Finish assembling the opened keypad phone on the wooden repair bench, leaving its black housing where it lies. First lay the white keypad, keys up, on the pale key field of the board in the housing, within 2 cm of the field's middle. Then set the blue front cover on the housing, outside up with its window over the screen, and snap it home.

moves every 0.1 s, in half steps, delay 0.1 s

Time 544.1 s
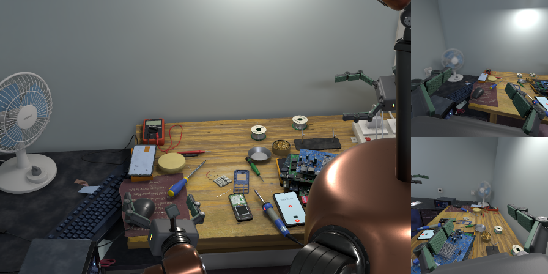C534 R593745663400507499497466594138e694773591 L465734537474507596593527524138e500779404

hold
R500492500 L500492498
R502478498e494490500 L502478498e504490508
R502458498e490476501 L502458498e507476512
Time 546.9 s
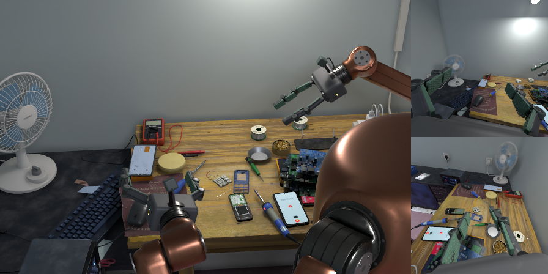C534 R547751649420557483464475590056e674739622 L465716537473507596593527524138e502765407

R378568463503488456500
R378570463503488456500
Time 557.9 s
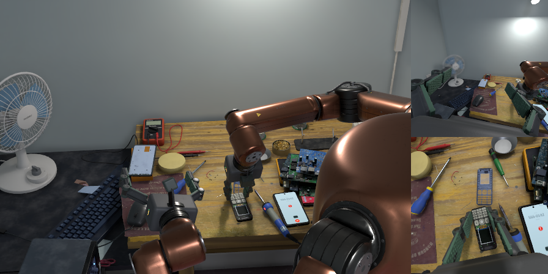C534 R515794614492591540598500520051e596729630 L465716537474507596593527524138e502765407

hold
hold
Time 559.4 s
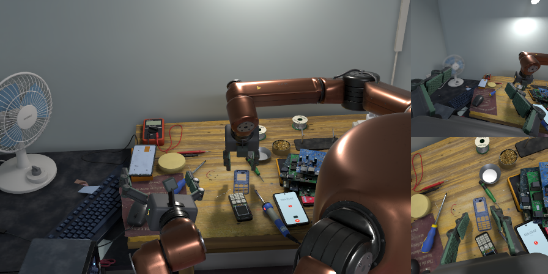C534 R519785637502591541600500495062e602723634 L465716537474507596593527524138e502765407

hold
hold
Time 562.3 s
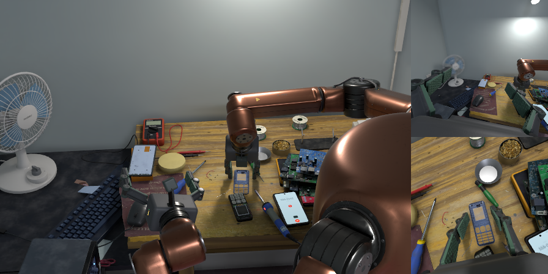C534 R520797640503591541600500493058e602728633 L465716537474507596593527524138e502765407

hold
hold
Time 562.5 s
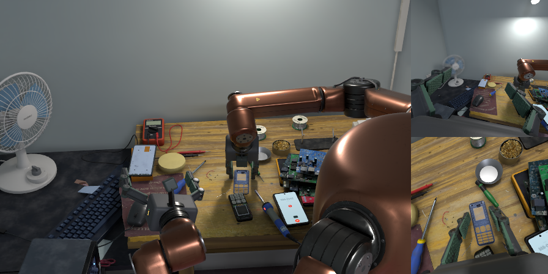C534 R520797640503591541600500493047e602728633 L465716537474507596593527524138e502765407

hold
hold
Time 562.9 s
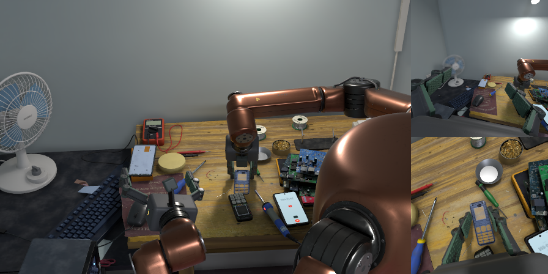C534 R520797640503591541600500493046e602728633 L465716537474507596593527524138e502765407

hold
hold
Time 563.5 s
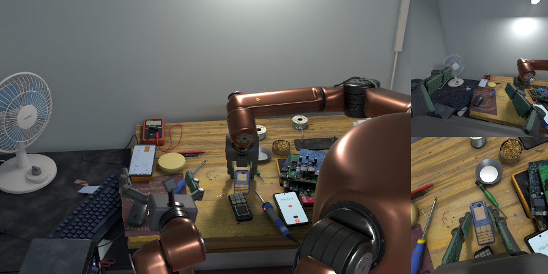C534 R520797640503591541600500493046e602728633 L465716537474507596593527524137e502765407

R500436498484500505500 L521488513500506500460
R500408492476500507500 L531482518500508500460
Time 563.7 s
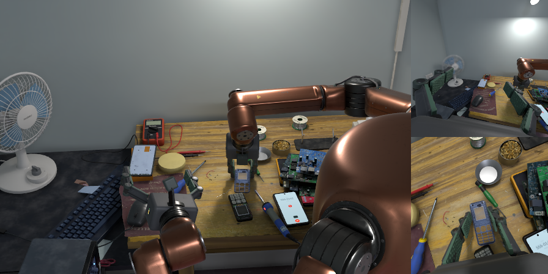C534 R520793640502592538600501493046e604726634 L466716537475507597594527523124e501765408

R499394484467500510500 L539476522500512500460
R501394476459500512500 L546474525500514500460
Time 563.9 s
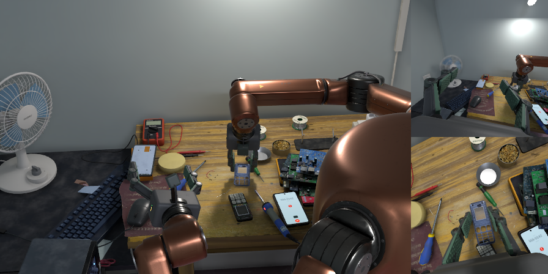C534 R520785639499595531600503493046e606723635 L469714539477507597594527520106e499764409

R500402470453498515500 L548474527500514500460
R500410466451498515500 L548472527500514500467
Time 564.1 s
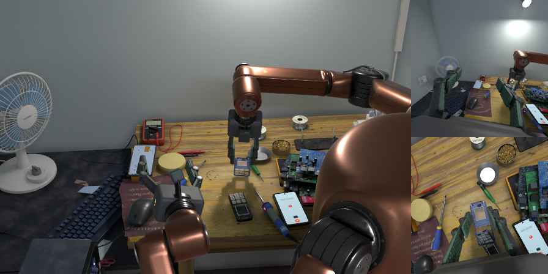C534 R520777637496598519600506493046e608721637 L473712541481507598595527516087e497763411

R500416466451498515500 L548474527500514500500
R500422464451498515500 L548472527500516500500
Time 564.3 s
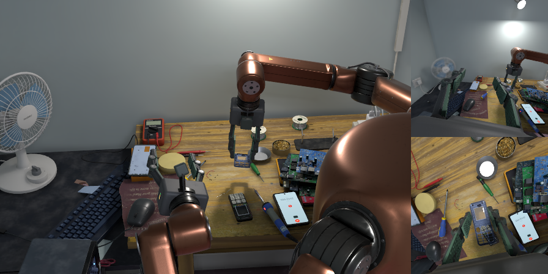C534 R520770634492599505599509492046e610720637 L476710543485507599596527513069e494762413

R502426462451498515500 L548472527500516500500
R502428462451498515500 L550472529500516500500
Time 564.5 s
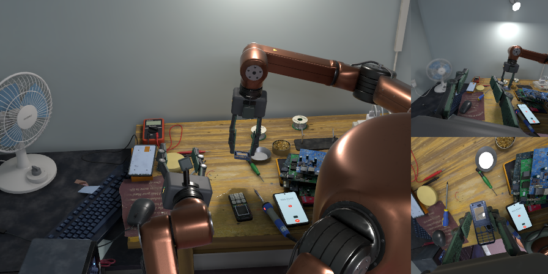C534 R520764631488599492599512491046e612720638 L480708546489507599596527509064e491761416

R502430460451498515500 L548472529500514498500
R502432460451498515500 L548474529500514498500
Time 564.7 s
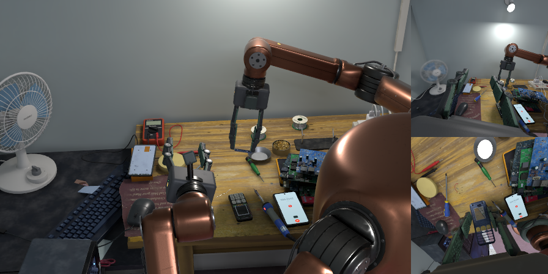C534 R520758628484596479598515490046e613721638 L484705548493507600596526505064e488760419

R500434458451498515500 L548474529500516500500
R500436458451500517500 L548474529500516500500
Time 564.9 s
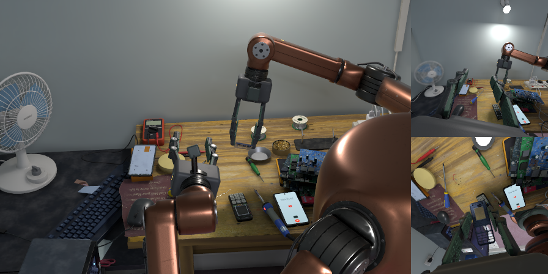C534 R520752624479591463598518488046e614722638 L489703551498507600597526500064e485759422

R500438458451500517500 L548474529500516500500
R502438460451500517500 L548476529500516500500
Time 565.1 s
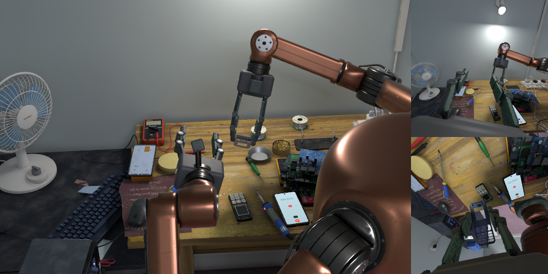C534 R520747621475584452597521485046e615724637 L492701553502507600596526496064e482758425

R502438460451498515500 L548476529500516500500
R502440458451498515500e495542484 L548476531500516500500
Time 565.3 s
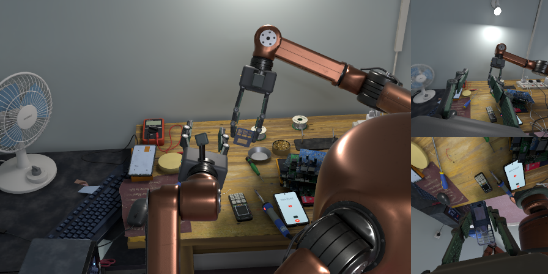C534 R520743618472578444596522483046e616727636 L495700555506507600596526493064e480756429

R502440458451498515500 L548476531500516500500
R502442458451498515500 L548478533500516498500
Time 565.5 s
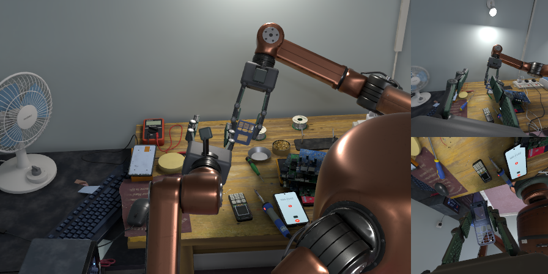C534 R520738615470568434595524481046e615730635 L499698558510507599596526489064e477755433

R502440458451498515500 L548478533500516498500
R502442458451498515500 L548480533502516500500
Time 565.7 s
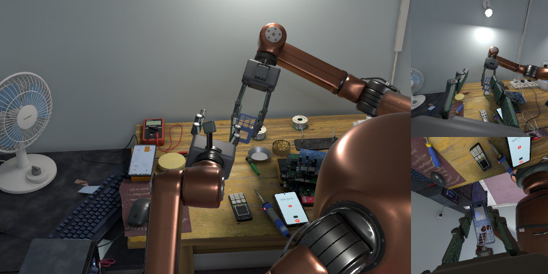C534 R520734612467558425594525478046e615734634 L503696560514507599595525485064e475754438

R502442458451498517500 L546482535500516500500
R502442458451498517500 L546484535500516500500
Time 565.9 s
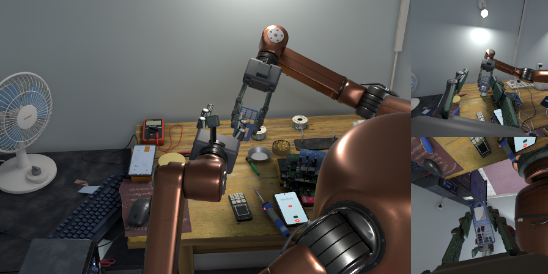C534 R520729608465546418593526475046e615737632 L506695563518507598595526481064e473753442

R502442458451498517500 L544486539500518500500
R502442460451498515500 L545490541500518500500
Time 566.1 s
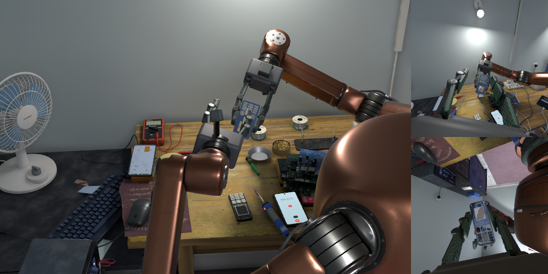C534 R520723604464530412592527471046e614742630 L511693567524507597593525475064e472752447

R502444460451498515500 L541494544500518500500
R502444460451498515500e485568453 L539500544500518498500
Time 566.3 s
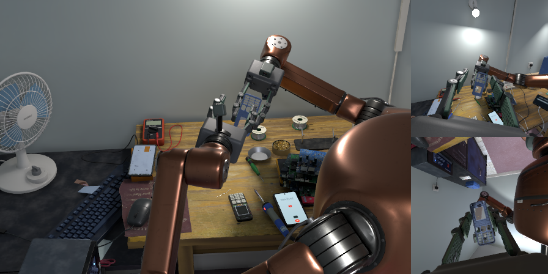C534 R520720602463520409591526469046e614746627 L513693570528507596592525471064e471752452

R504446460453498515500 L531508544502516500500
R502450464457498515500 L523514543502514500500
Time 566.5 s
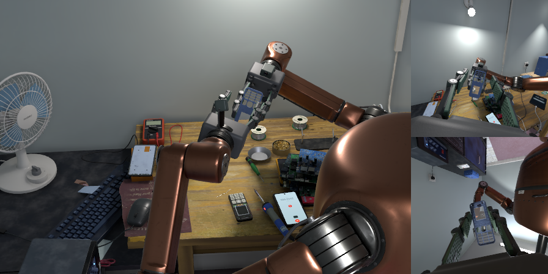C534 R520716599463506407590526466046e613752623 L516693573532507594591525467064e471752456

R502460472467498512500 L514516533500510500500
R503472482476498507500 L509512523500508500500
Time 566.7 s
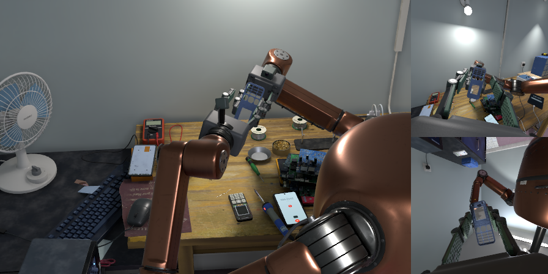C534 R520712596464493407590525463046e612756619 L517695577536507593590525464064e472753459

R501484490486500505500
R502492494492500502500
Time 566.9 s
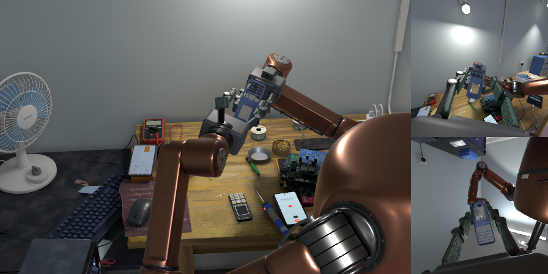C534 R521710595464489407589525462046e611758618 L518695578537507593589525462064e472754460

hold
hold
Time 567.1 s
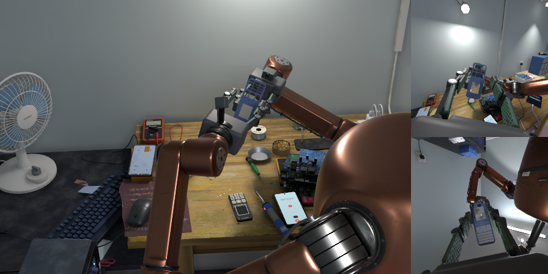C534 R521710595464488407589525462046e611759617 L518695578537507593589525462064e472754460

hold
L500500500
L500500502500500500496
L502504506
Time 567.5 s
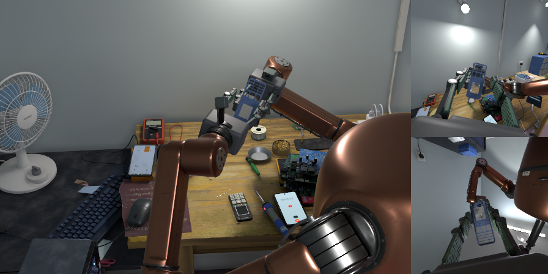C534 R521710595464488407589525462046e611759617 L518695578537507593589525462064e472754460

L505508514
L508514526
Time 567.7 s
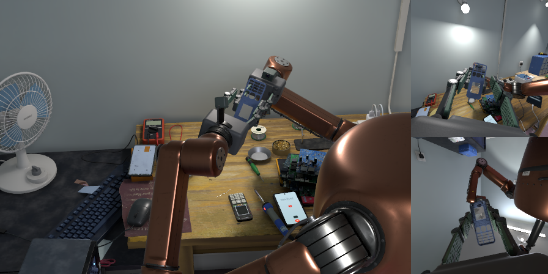C534 R521710595464488407589525462046e611759617 L518696579537507593589525462060e473754461

L510520533
L510522537
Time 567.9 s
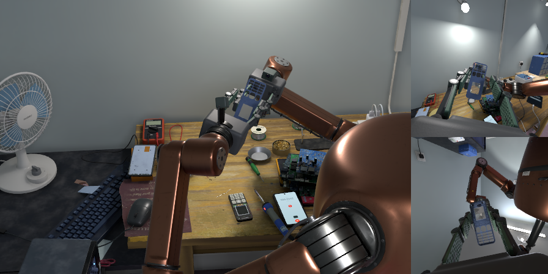C534 R521710595464488407589525462046e611759617 L518697581537507592589525462060e473755463

L510520533
L508514526500500498500
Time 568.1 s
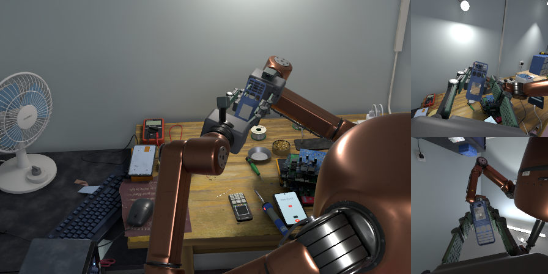C534 R521710595464488407589525462046e611759617 L519699584537507592589525462060e474756465

L505510516
L503506510
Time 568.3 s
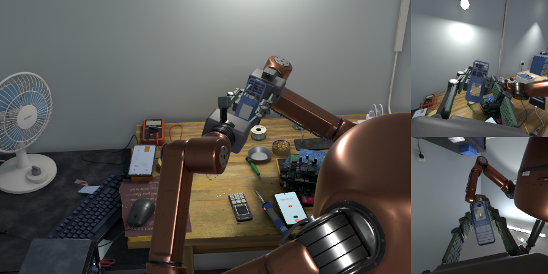C534 R521710595464488407589525462046e611759617 L520700586538506592589525462060e475756466

L500502504
hold
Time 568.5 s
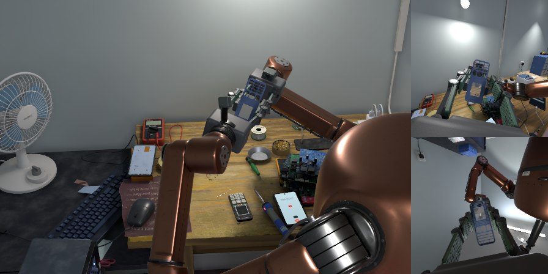C534 R521710595464488407589525462046e611759617 L520701587538506592589524462060e475756466

hold
hold
L500500500500500500474
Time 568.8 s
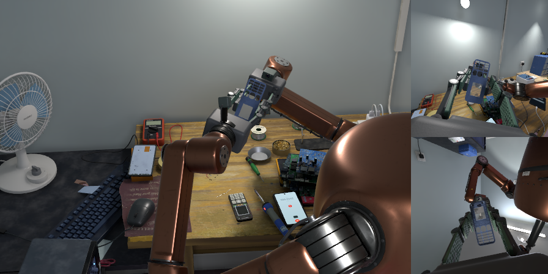C534 R521710595464488407589525462046e611759617 L520701587538506592589524462060e475756466

hold
hold
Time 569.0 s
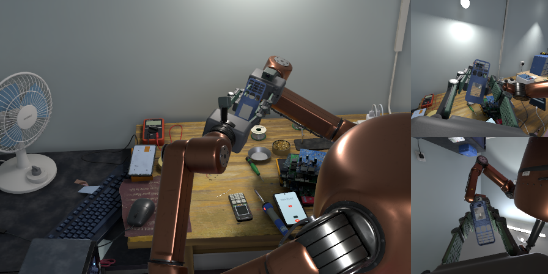C534 R521710595464488407589525462046e611759617 L520701587537506592589524462052e475756466

hold
hold
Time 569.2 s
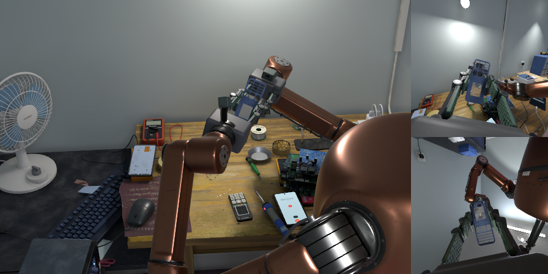C534 R521710595464488407589525462046e611759617 L520701587538506592589524462047e475756466

hold
hold
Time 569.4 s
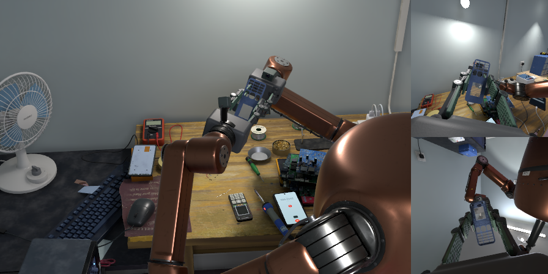C534 R521710595464488407589525462046e611759617 L520701587538506592589524462046e475756466

hold
hold
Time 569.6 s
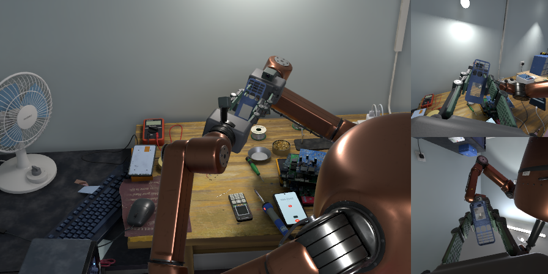C534 R521710595464488407589525462046e611759617 L520701587538506592589524462046e475756466

hold
R500498500500500500516
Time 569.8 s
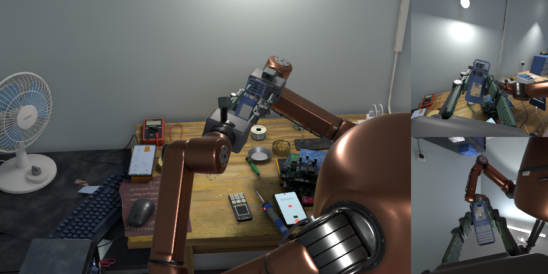C534 R521710595464488407589525462047e611759617 L520701587538506592589524462046e475756466

hold
hold
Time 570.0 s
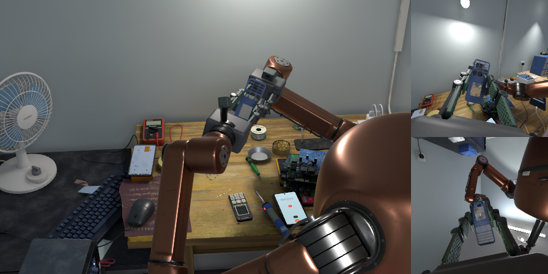C534 R521710595464488407589525462054e611759617 L520701587538506592589524462046e475756466

hold
hold
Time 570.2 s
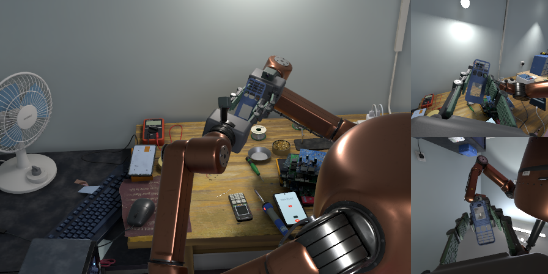C534 R521710595464488407589525462062e611759617 L520701587538506592589524462046e475756466

hold
R502504506
R505510516
R516518537 L500504500498498500500
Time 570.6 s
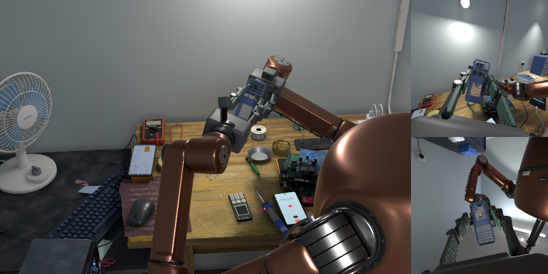C534 R521710595464488407589525462063e611758617 L520701587538506592589524462046e475756466

R536524560 L500512502494496500500
R561520579 L500532508488492499500
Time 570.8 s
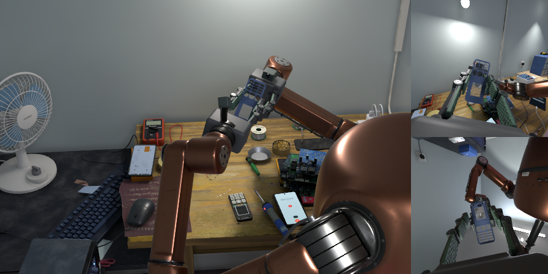C534 R522712598464488407589525462063e613758618 L520701587537507593589524462046e475756466

R587510587e551488523 L499554514480488499500
R603496582e559486523 L499574520472484498500
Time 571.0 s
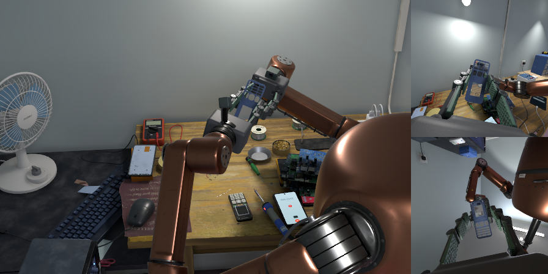C534 R527714605464488408589525462063e617757620 L520703588535510593590523464046e475756466

R610482572e563486520 L497590522466480496500
R597478554 L495596524462476496500
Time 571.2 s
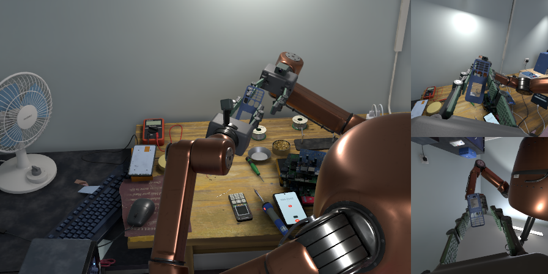C534 R535713611463488408589524462063e622756622 L520710590531517594592519466046e474756467

R576480538 L495602524460476496500
R549486523 L494602526458476496500
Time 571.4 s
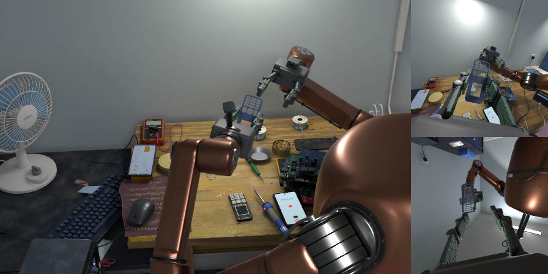C534 R543712616463488408589524461063e626755623 L519717591526526593594515470046e475755469

L494606526458476496500
L493604524458476496500
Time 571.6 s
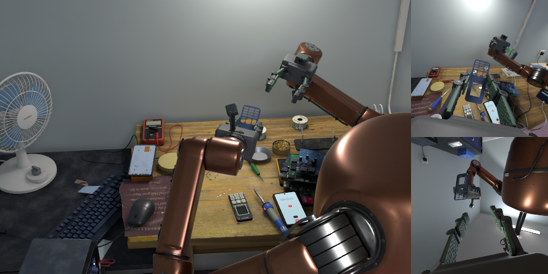C534 R547710618463488408589525462063e628754624 L519726594520536591596510475046e475755472

L495604524460476496500e513500555
R502498500 L495604524460474496500e517500559
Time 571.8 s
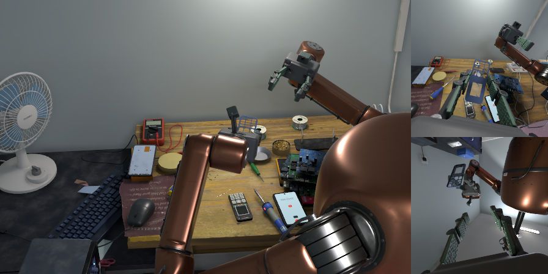C534 R547710618464488408589525462063e628754624 L519734596515546588598507480046e475754476

L495606524458476496500e520500561
L497606522458476498500
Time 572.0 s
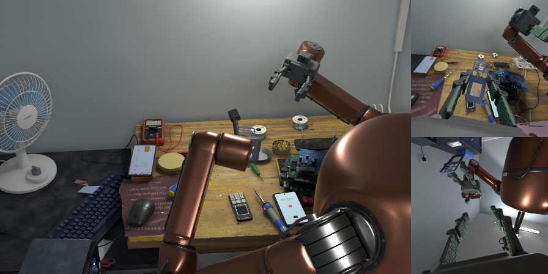C534 R547710618464488408589525462063e628754624 L518743598510555583599504486046e477755481

L497606522460476496500
L497608522460476496500
